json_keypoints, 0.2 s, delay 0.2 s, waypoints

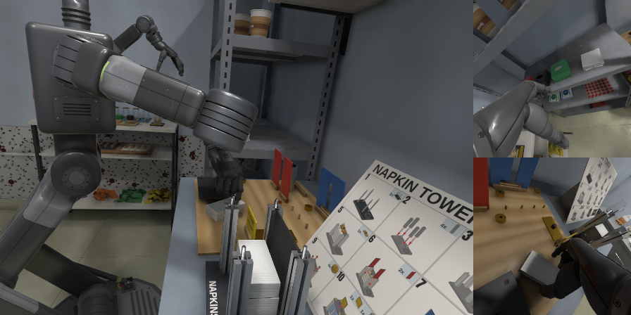R 356 -253 68, -2 6 -100, 25 -97 -7, 45, tips 15 6 125, 15 87 126, 6 44 74, -10 40 66, -22 39 60. L 339 427 400, 0 0 -100, -100 0 0, 96, tips 15 12 123, 21 -106 124, 4 -106 125, -13 -107 122, -28 -104 102. Base. Camera 39 -859 399, 46 83 -30, 88 -46 9
{"right": {"points": [357.8, -260.2, 187.7, 347.9, -221.2, 70.1, 363.8, -283.8, 65.8], "thumb": [14.9, 5.6, 124.5], "index": [15.2, 87.2, 125.6], "middle": [6.2, 43.7, 74.2], "ring": [-9.9, 40.4, 66.1], "little": [-21.7, 39.1, 59.7]}, "left": {"points": [339.5, 426.7, 519.5, 281.4, 426.7, 399.5, 397.4, 426.9, 399.5], "thumb": [15.0, 12.0, 123.1], "index": [21.1, -105.6, 124.2], "middle": [4.0, -106.2, 125.3], "ring": [-12.6, -106.9, 121.5], "little": [-28.2, -104.4, 102.2]}, "base": [0.0, 0.0, 0.000]}

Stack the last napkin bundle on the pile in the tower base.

{"right": {"points": [358.4, -260.9, 155.3, 348.6, -224.6, 37.6, 363.7, -281.5, 33.6], "thumb": [14.9, 10.6, 124.5], "index": [15.2, 83.2, 125.6], "middle": [6.2, 43.4, 74.1], "ring": [-9.9, 40.4, 66.2], "little": [-21.0, 38.7, 59.3]}, "left": {"points": [340.0, 427.4, 519.2, 281.8, 427.2, 399.3, 397.8, 427.2, 399.1]}, "base": [0.0, 0.2, 0.000]}
